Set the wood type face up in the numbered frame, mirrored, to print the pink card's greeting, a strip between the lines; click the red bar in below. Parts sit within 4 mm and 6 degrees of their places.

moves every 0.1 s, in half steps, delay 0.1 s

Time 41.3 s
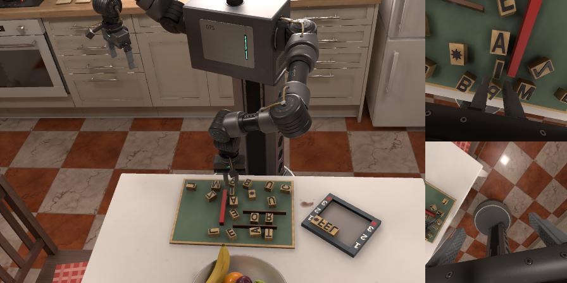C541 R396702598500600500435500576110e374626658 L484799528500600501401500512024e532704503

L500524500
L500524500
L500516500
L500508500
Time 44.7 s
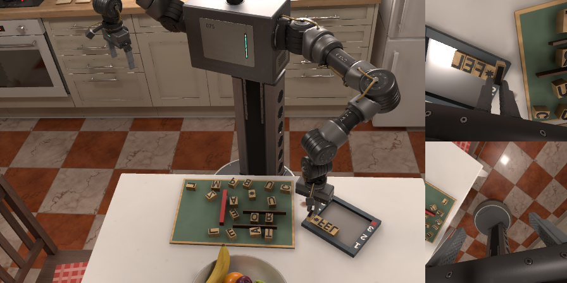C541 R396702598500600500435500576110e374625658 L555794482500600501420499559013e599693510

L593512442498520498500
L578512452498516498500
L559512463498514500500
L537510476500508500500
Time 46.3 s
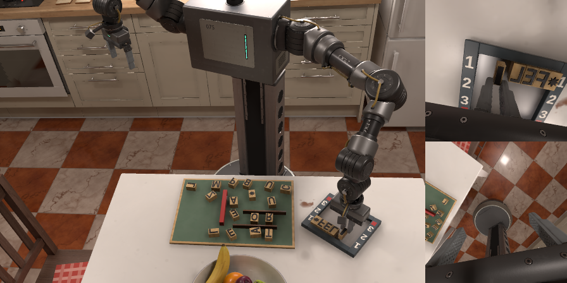C541 R396702598500600500435500576110e374626658 L574802470500600500429500571013e601696512

L498518498
L498510498
L500506498
L500502500
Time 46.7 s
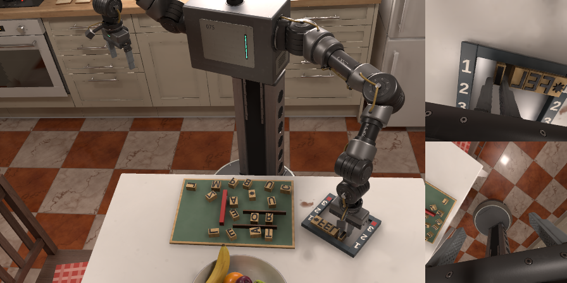C541 R396702598500600500435500576110e374626658 L574805470500600500429500571013e600698511

hold
hold
L500502500500500500510
L500502500500500500507
hold
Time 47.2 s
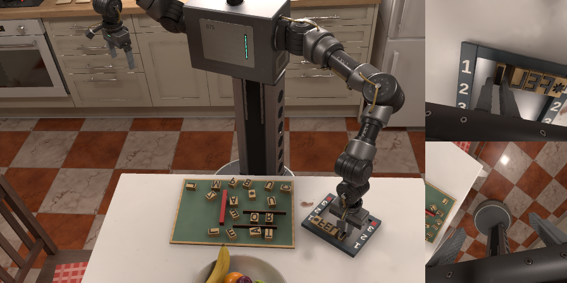C541 R396702598500600500435500576110e374626658 L574805470500600500429500570023e600698511

L500500500
L500496500
L500486502
L500476502
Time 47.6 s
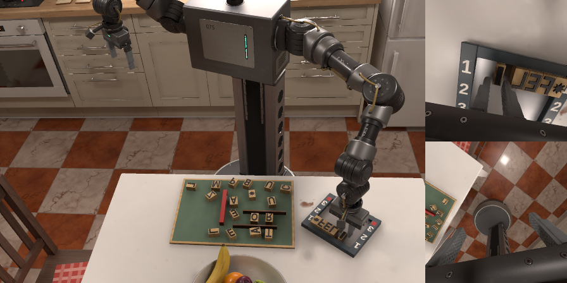C541 R396702598500600500435500576110e374626658 L574804470500600500429500571020e600697511

L500472500
L500476500
L500486500
hold
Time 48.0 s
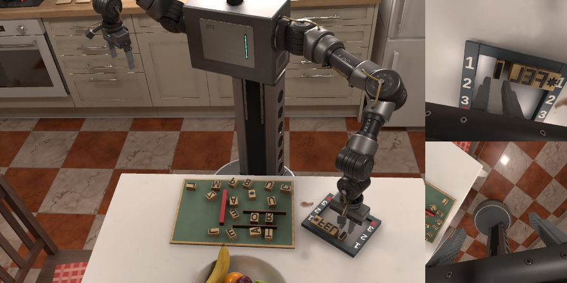C541 R396702598500600500435500576110e374625658 L574799470500600500429500570020e602695512

hold
hold
L492496503500502500521
L483492509500508500500
L466490515500516500500
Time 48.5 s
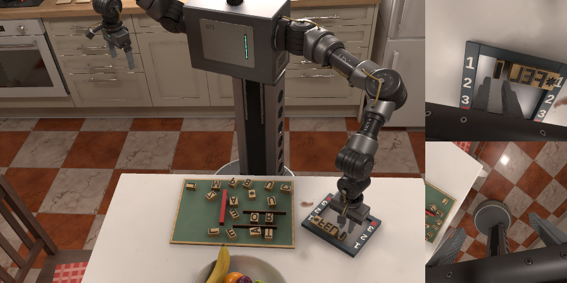C541 R396702598500600500435500576110e374625658 L573799470500600500430500571020e602694512

L447490524500524500500
L422488536500534500500
L403488544500542500500
L390490550500550500500
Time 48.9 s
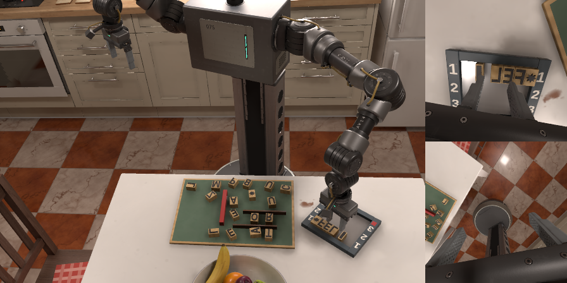C541 R396702598500600500435500576110e374625658 L561797476500600500444500583041e598693509

L383490554500554500500e433486469
L379492554502554500500
L377492554502554500500
L379498556500554500500
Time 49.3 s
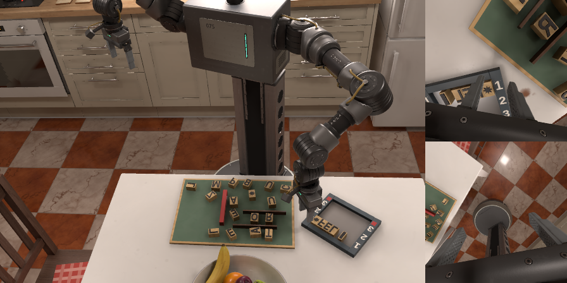C541 R396702598500600500435500576110e374625658 L537795486500600500478500598041e582691503

L377496556500556500500
L379498556500554500500e390496480
L377498556500554502500e385494487
L379502556500554502500
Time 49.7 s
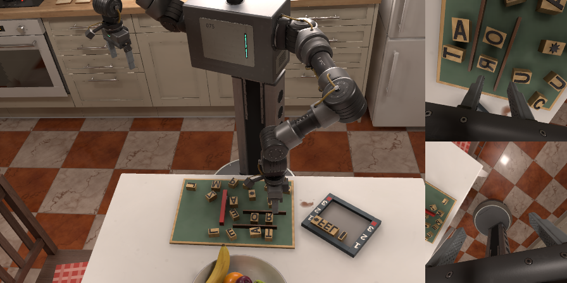C541 R396702598500600500435500576110e374626658 L513795498501600500516500599041e560691499

L377502556502556500500
L379506556502556500500
L381506556500554500500
L386508553500550502500
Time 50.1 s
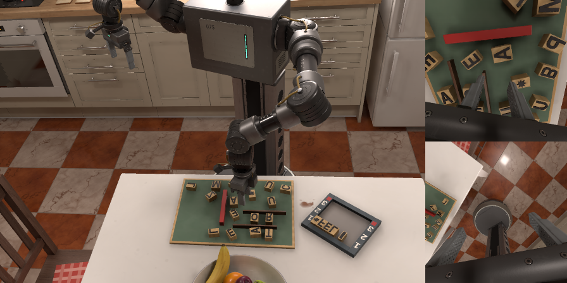C541 R396702598500600500435500576110e374625658 L489795509500600500552499585041e535692501

L394508550500548500500
L413508539500540500500
L430508532500532502500
L456510519500520502500
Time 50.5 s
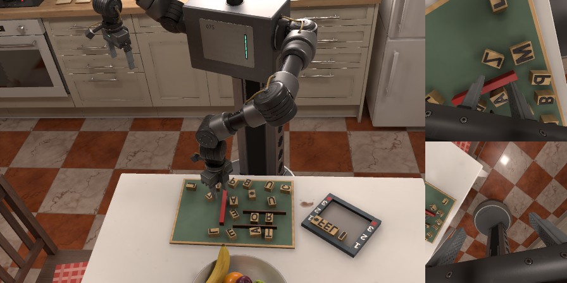C541 R396702598500600500435500576110e374625658 L469797518501600500576499565041e517694507

L475508512500510502500
L490506503500504500500
hold
L500500500
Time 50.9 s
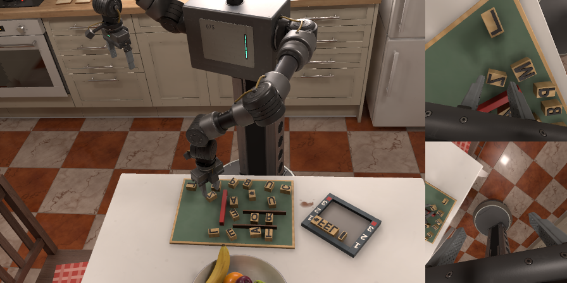C541 R396702598500600500435500576110e374625658 L464799520500600501581499559041e513695509

hold
hold
L502514500
L502526500
L502528502
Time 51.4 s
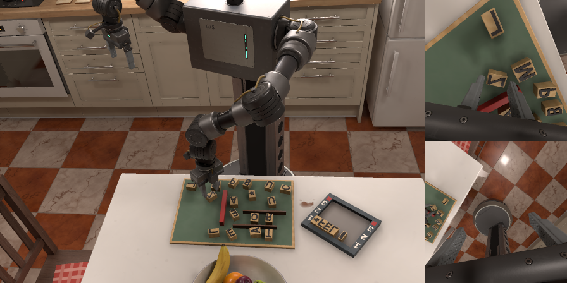C541 R396702598500600500435500576110e374625658 L464800521500600500581499559041e513697509

L500520500
hold
hold
L500500500
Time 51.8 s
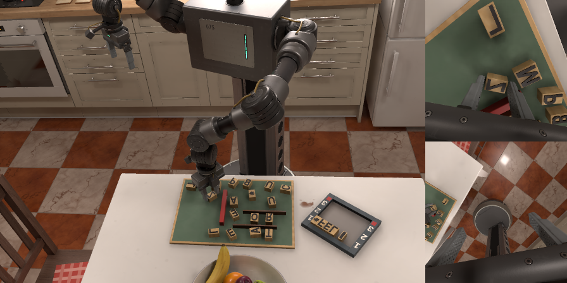C541 R396702598500600500435500576110e374625658 L464804521500600501581499559041e513699509

hold
hold
L500500500500500500490
hold
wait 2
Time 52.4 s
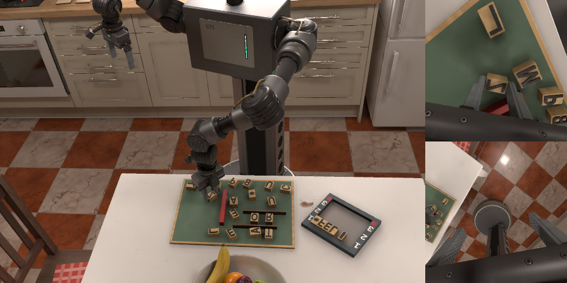C541 R396702598500600500435500576110e374625658 L464804521500600500581499559035e513699509

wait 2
L500494500500500500494
L500484500
L500474500
L500466500
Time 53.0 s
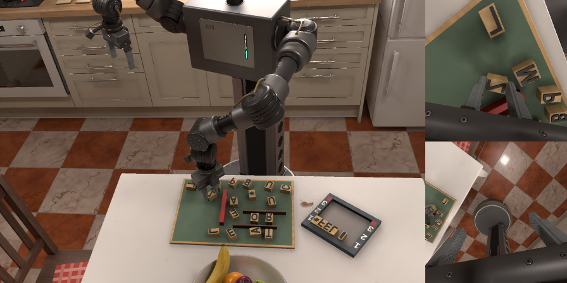C541 R396702598500600500435500576110e374625658 L464801521500600500581500559035e513697509

L504464499500498500500
L509466495500492500500e511472492
L523476489500480500500e523476489
L539482478500466500500e542486482
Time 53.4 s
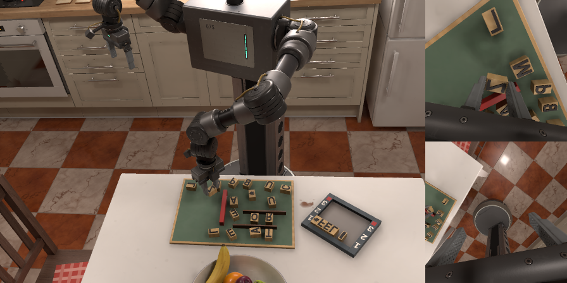C541 R396702598500600500435500576110e374625658 L466795520500600500577500564035e516692508

L560490471500450500500
L579492460500436500500
L596494452500422500500
L605492446500412500500
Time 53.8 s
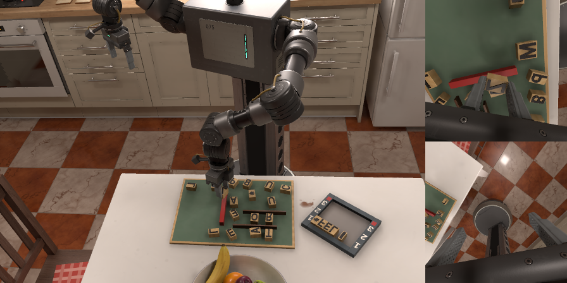C541 R396702598500600500435500576110e374625658 L480793512500600500544500590035e532692502

L609494444500406500500
L611496443500406498500
L611496443500404498500e611498496
L609496444500406500500
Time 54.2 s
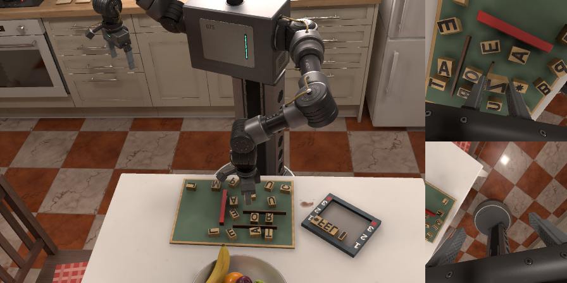C541 R396702598500600500435500576110e374625658 L502792501500600500479500598035e555693499

L609498444500406500500
L611502443500406500500
L611502443500406500500
L611504443500406500500
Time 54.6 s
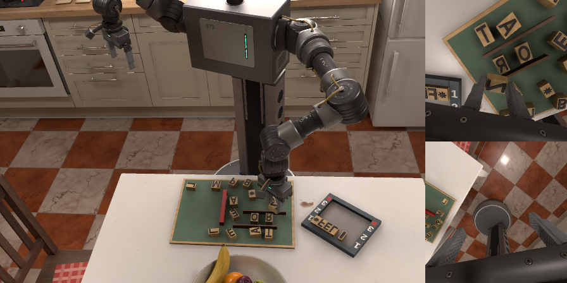C541 R396702598500600500435500576110e374625658 L525792489500600500423500564035e577694502

L609504444500406498500
L611506443500406498500
L609508444500408498500e560506524
L609510444500406500500e554504524
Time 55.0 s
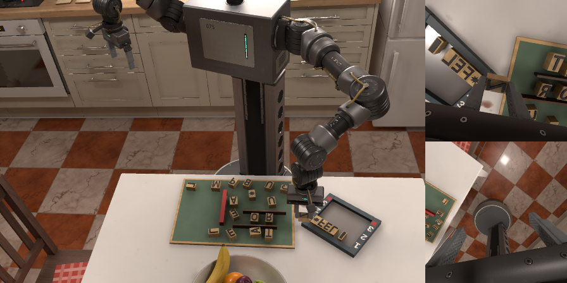C541 R396702598500600500435500576110e374625658 L547793478500600501400500504035e591696507

L607510444498408500500e546506522
L601508447498414498500
L587510457500428498500
L569510464500440498500
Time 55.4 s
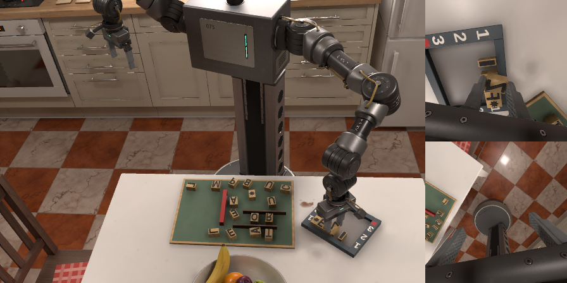C541 R396702598500600500435500576110e374625658 L567795467500600501415500447035e599697510

L551510474500456500500
L530508483498474500500
L515506492498486500500
L506504497
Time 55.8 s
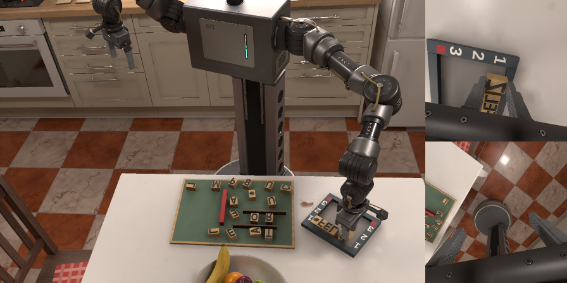C541 R396702598500600500435500576110e374625658 L574797463500600500429500429035e600699511

hold
hold
hold
L500510500
L502522498
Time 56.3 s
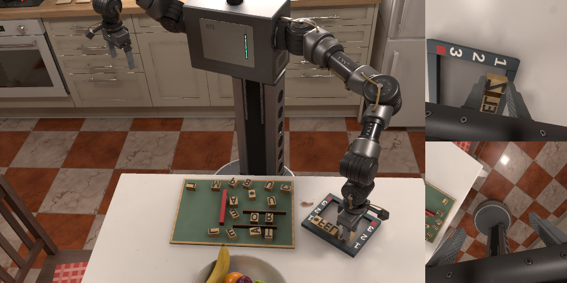C541 R396702598500600500435500576110e374625658 L574797463500600500430500429035e599700511

L500528498
L500528500
L498522500
L496514503
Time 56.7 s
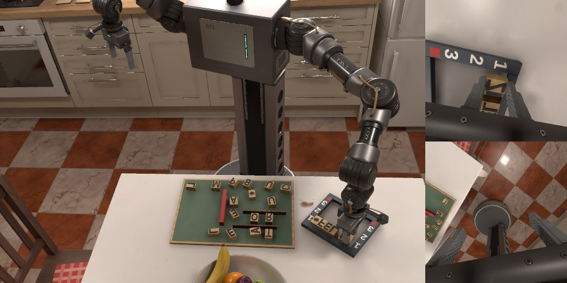C541 R396702598500600500435500576110e374625658 L575803463500600500429500429035e598703510

L491506505
L487502510
L486500512
L488500514
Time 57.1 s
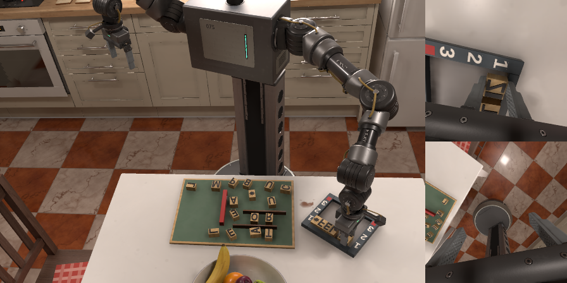C541 R396702598500600500435500576110e374625658 L573804464500600500429500429035e598703510

L491502509
L495504505
hold
hold
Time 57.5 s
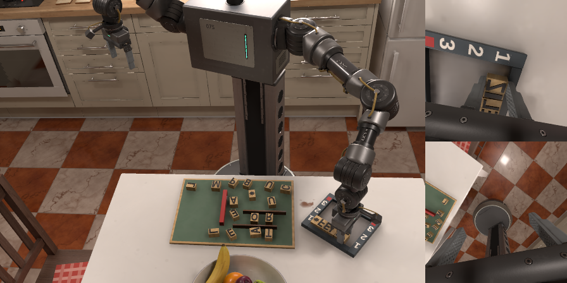C541 R396702598500600500435500576110e374625658 L571805466500600500429500429035e598703510

L500500500500500500510
L500500500500500500506
hold
hold
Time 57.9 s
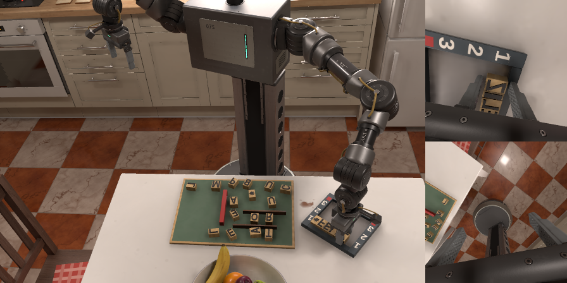C541 R396702598500600500435500576110e374625658 L571805465500600500430500429044e598703510

L500498500
L500486500
L498474502
L495466505500498500500
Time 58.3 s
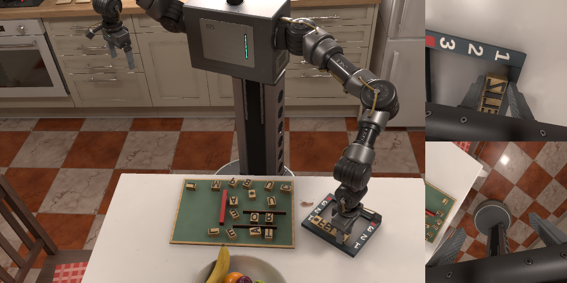C541 R396702598500600500435500576110e374625658 L571802466500600500430500429041e599702511

L485468510500496500500
L473474520502490500500
L456482533500486500500
L438488545500480500500e495490497
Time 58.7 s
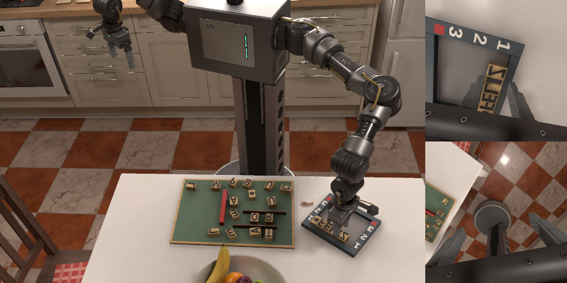C541 R396702598500600500435500576110e374625658 L566797469500600500434500425041e600700511

L424488558500476500500
L411488568502472500500
L404490573502470500500
L398494574500468500500
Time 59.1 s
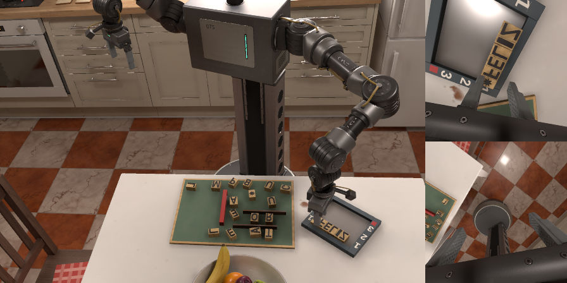C541 R396702598500600500435500576110e374625658 L549795482500600500449500414041e596700509

L398496576500466500500
L400500577502466500500e436512475
L400500575502468500500e419502471
L400502573500468500500e407496471
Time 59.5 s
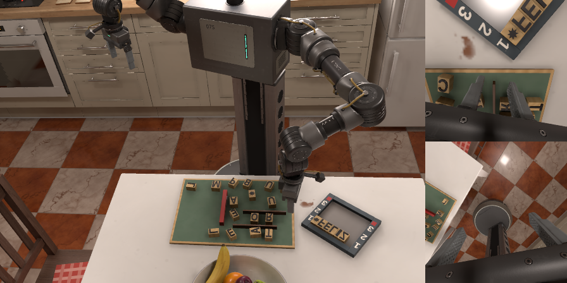C541 R396702598500600500435500576110e374625658 L529794497501600500470500405041e583702504

L400504573500468500500e403502476
L407508570502470502500e398494481
L416510565502472502500e405500488
L429510553500476500500e416504492
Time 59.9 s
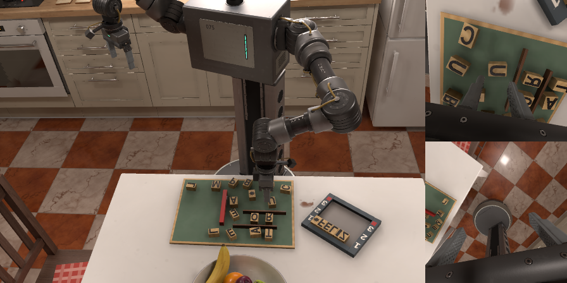C541 R396702598500600500435500576110e374625658 L510796511500600500490500400041e563701500

L446512542500482500500
L464512528500488500500
L478510517500492502500
hold
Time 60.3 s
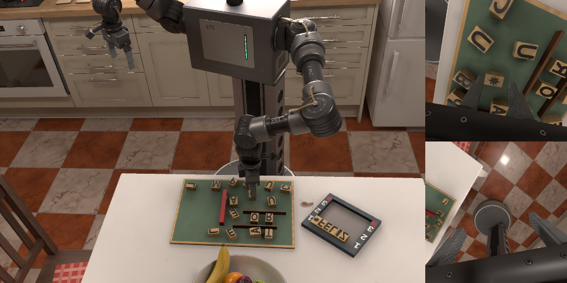C541 R396702598500600500435500576110e374626658 L501798518500600500500500400041e553704500

hold
L500500500
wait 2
L500514500
L500526500
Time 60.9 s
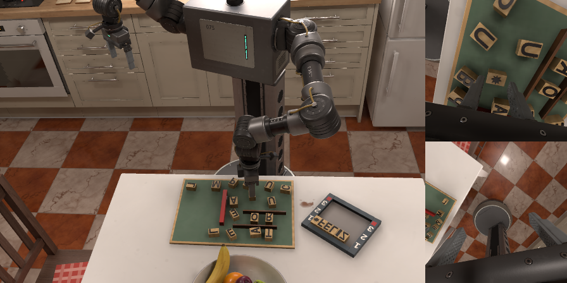C541 R396702598500600500435500576110e374626658 L501798518500600500501500400041e553705500

L502530500
L500520500
L500512500
hold
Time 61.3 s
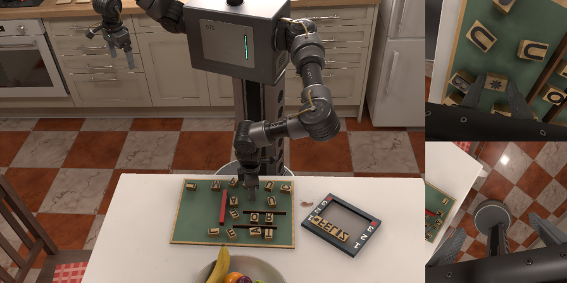C541 R396702598500600500435500576110e374626658 L501803518500600500501500400041e553708501

hold
hold
L500498500500500500490
hold
L500500500
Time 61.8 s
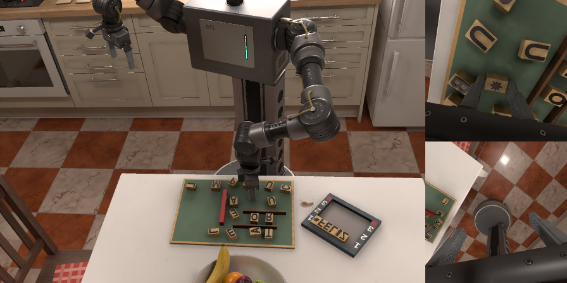C541 R396702598500600500435500576110e374626658 L501804518500600500501500400040e553708501

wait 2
L500500500500500500494
L500496500
L500486500
L500474500
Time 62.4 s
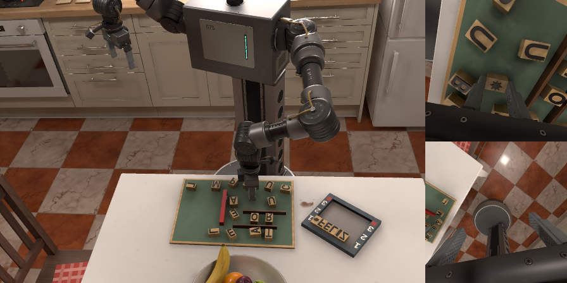C541 R396702598500600500435500576110e374626658 L501803518500600500501500400035e553707501

L500466502
L504464499e503464495
L509464493500502498500e499456496
L522472483500506498500e516454496
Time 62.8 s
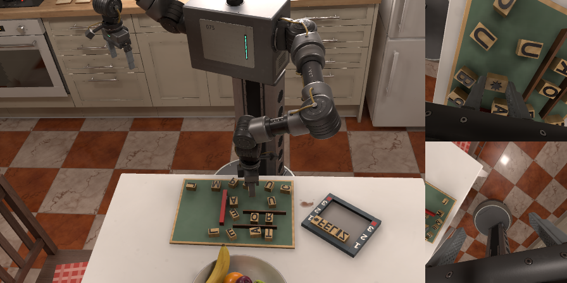C541 R396702598500600500435500576110e374625658 L502797518500600500501500400035e553701500

L536482472502512500500
L558488457502518500500
L576488442500522500500
L591492432500526500500
